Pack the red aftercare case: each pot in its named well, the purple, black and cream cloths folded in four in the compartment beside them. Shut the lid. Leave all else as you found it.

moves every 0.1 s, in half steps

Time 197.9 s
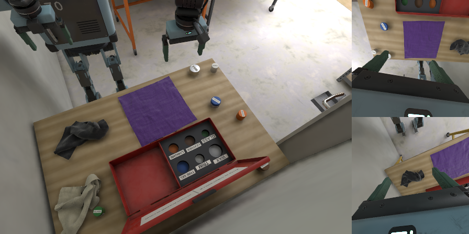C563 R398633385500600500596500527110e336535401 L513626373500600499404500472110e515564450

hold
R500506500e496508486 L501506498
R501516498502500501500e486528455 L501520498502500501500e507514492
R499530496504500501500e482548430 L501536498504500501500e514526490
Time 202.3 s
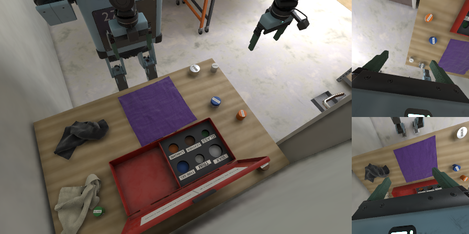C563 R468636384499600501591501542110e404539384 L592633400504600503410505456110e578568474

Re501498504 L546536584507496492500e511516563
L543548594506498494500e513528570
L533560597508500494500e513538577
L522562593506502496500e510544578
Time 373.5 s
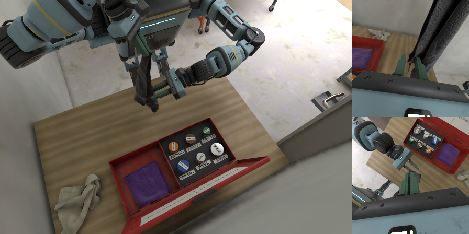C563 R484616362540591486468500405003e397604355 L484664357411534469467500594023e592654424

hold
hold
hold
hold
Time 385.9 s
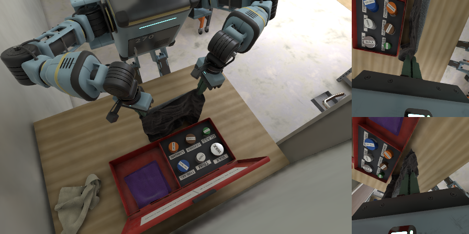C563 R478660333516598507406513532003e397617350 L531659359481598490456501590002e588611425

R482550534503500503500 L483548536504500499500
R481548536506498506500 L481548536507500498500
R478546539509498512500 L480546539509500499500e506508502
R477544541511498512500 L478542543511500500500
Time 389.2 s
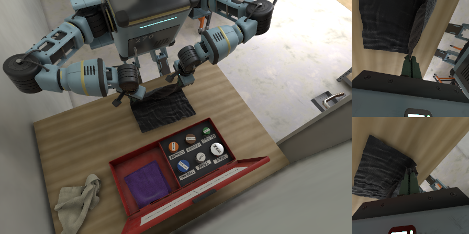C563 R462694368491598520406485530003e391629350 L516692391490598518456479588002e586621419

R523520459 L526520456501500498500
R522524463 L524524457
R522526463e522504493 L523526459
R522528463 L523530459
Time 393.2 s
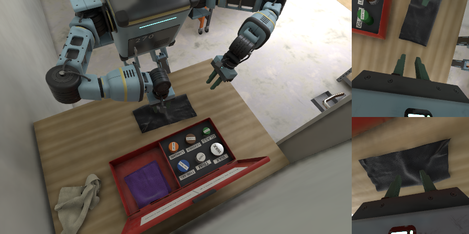C563 R494704363500600500407500464050e421632344 L550681385462591481455500589026e614629459

R517522517500500500500 L523478536
R511516510 L517484525
R504510506 L508494513
hold
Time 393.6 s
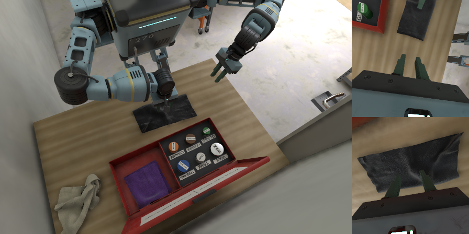C563 R497708365500600500407500464050e425634344 L554678391462590481455500590026e616628466

hold
hold
R498510499
R498522499
R496532499
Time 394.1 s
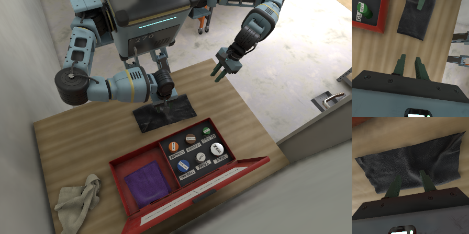C563 R496710365500600500407500464050e425635344 L554678391462591481456500590026e616628466

R494536500
R494530500500502500500
R497522501
R500516500
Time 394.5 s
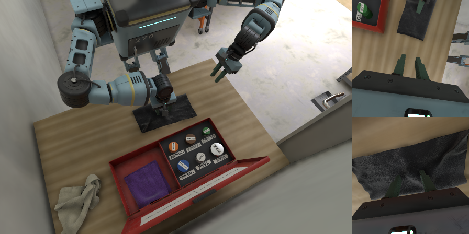C563 R495716365500600500407500464050e425639344 L554678391462591481456500590026e616628466

R500512500
R500508500
R500508500
hold
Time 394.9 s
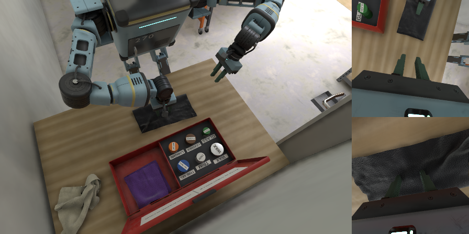C563 R495718366500600500407500464050e425640344 L554678391462591481456500590026e616628466

L500500500
hold
hold
R500506500500500500494
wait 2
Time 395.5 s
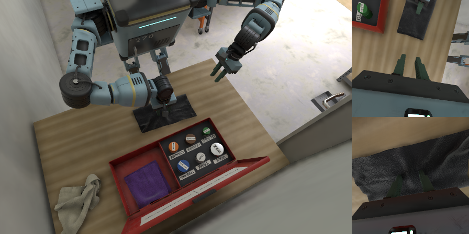C563 R495718365499600500407499464044e425640344 L554678391462591481456500590026e616628466

hold
R500504500501500498493
hold
hold
hold
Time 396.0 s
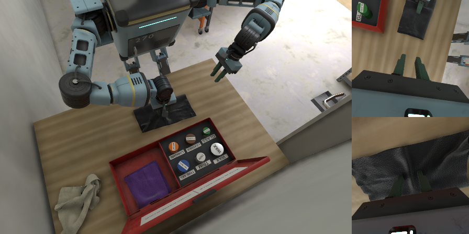C563 R495718365500600500407500464038e425640344 L554678391462591481456500590026e616628466

R500506500500500500493
hold
hold
hold
R500506500500500500493
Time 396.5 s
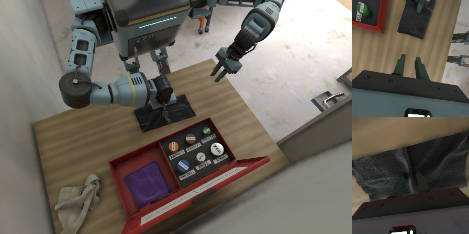C563 R495718365500600499407500464032e425640344 L554678391462591481456500590026e616628466

hold
hold
hold
R500504500501500498493
hold
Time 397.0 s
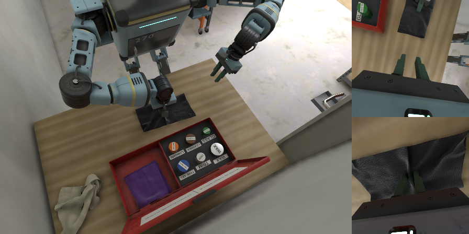C563 R495718365500600499407500464019e425640344 L554678391462591481456500590026e616628466

hold
hold
R500506500502500501494
hold
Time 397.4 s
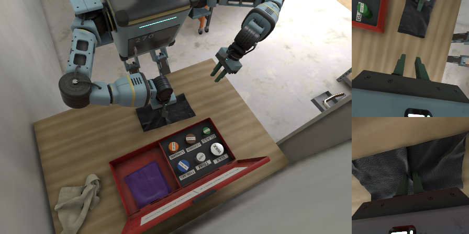C563 R495718365500600500407500464014e425640344 L554678391462591481456500590026e616628466

R500506500500500500500
hold
R500504500500500500494
hold
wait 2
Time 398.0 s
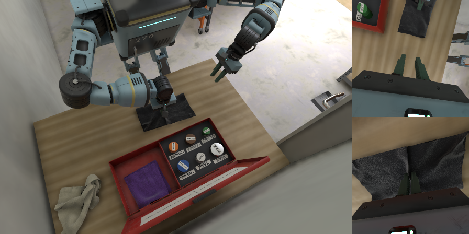C563 R495718365500600500407500464006e425640344 L554678391462591481456500590026e616628466

R500506500500500500495
hold
hold
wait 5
R498496499
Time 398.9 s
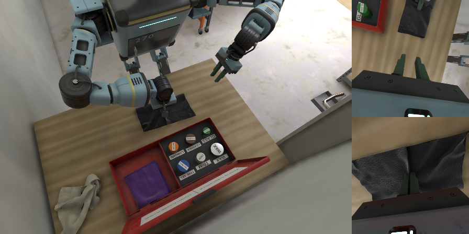C563 R495718365500600500407500464002e425640344 L554678391462591481456500590026e616628466

R497486501
R500478500
R500474500e500480500
R500474500e500478500
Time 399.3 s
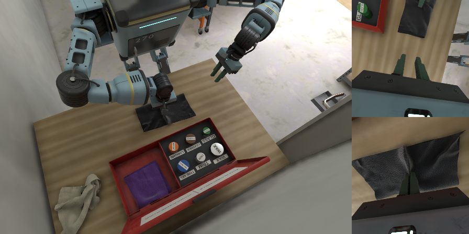C563 R495713365500600500407500464002e424638344 L554678391462591481456500590026e616628466

R499474502
R500476500
R500480500
R500488500
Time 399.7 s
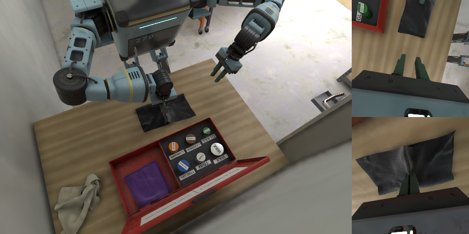C563 R495709366500600500407500465002e424635344 L554678391462591481456500590026e616628466

hold
hold
R501508498
R501514498
R500518500
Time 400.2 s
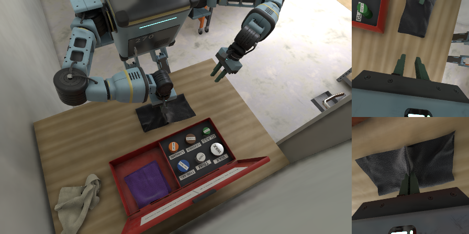C563 R495710365500600500407500465002e424635344 L554678391462591481456500590026e616628466

R500520500
R500520500
R500518500
R500518500
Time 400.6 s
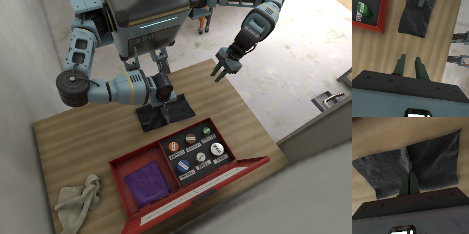C563 R495714365500600500407500465002e425638344 L554678391462591481456500590026e616628466

R500520500
R500518500
R500516500
R500510500
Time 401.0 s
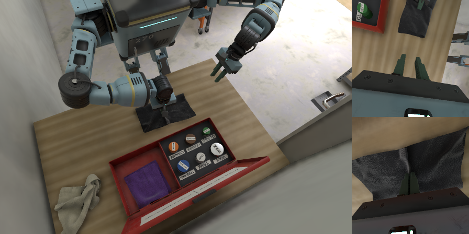C563 R495718365500600500407500464002e425640344 L554678391462591481456500590026e616628466

hold
hold
R500502500500500500510
hold
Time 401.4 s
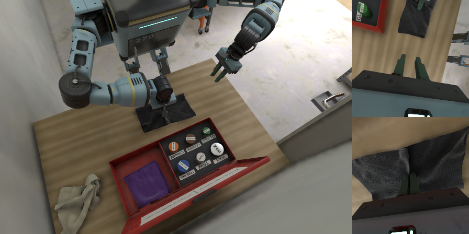C563 R495718365500600500407500464010e425640344 L554678391462591481456500590026e616628466

hold
hold
R500502500500500500512
hold
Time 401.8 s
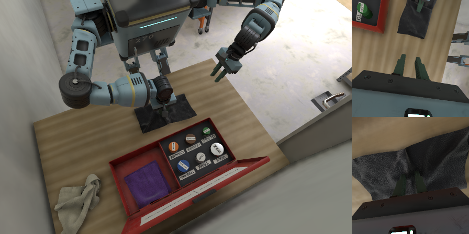C563 R495718365500600500407500464024e425640344 L554678391462591481456500590026e616628466

hold
hold
R498502499500500500513
hold
hold
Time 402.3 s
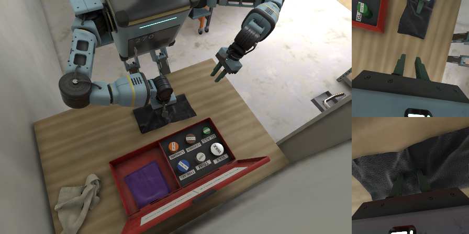C563 R495718365500600500407500464037e425640344 L554678391462591481456500590026e616628466

hold
R500502500500500500512
hold
hold
hold
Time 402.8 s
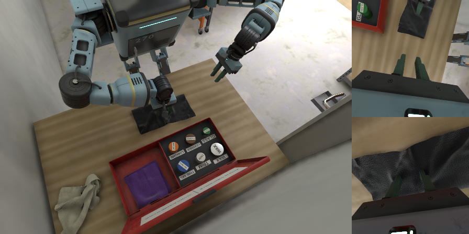C563 R495718365500600500407500464048e425640344 L554678391462591481456500590026e616628466

R498502499500500500513
hold
hold
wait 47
R500502500500500500512
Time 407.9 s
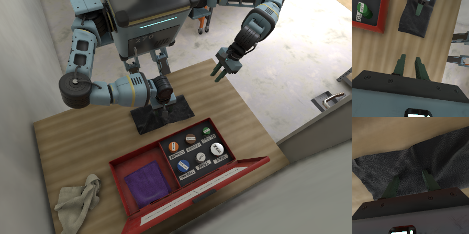C563 R495718365500600500407500464061e425640344 L554678391462591481456500590026e616628466

hold
hold
hold
R498502499500500500512
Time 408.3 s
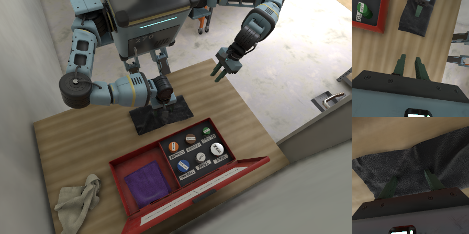C563 R495718365500600500407500464073e425640344 L554678391462591481456500590026e616628466

hold
hold
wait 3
R498494499500498500500
R492484497499494502497
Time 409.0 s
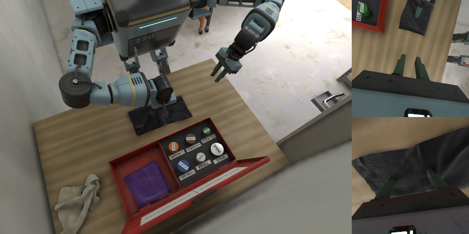C563 R495718365500600499407499464085e425640344 L554678391462591481456500590026e616628466

R484484492
R477492488
R477500488e475494499
R482504490e483494500
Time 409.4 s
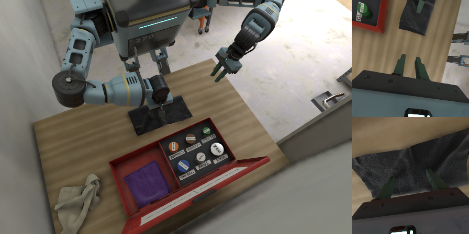C563 R491716363499600499408499462082e420638344 L554678391462591481456500590026e616628466

R491508495
R496510499
R498512499
R498510499
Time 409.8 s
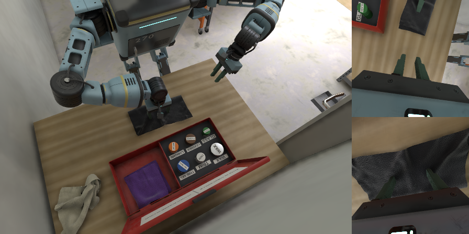C563 R489718363499600499408499462082e419639344 L554678391462591481456500590026e616628466

R498506499
R500502500500500500497
R500502500500500500508
hold
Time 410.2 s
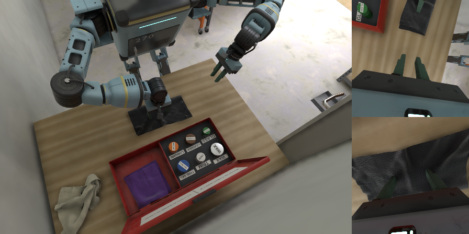C563 R489718363499600499408499462080e419639344 L554678391462591481456500590026e616628466

hold
hold
hold
R500502500500500500494
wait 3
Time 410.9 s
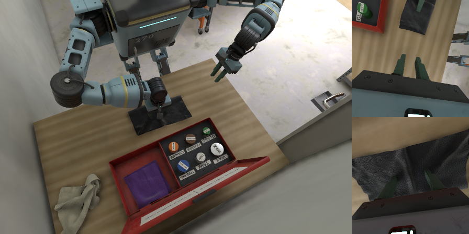C563 R489718363499600499408499462074e419639344 L554678391462591481456500590026e616628466

R500502500500500500493
hold
hold
hold
R500502500500500500493
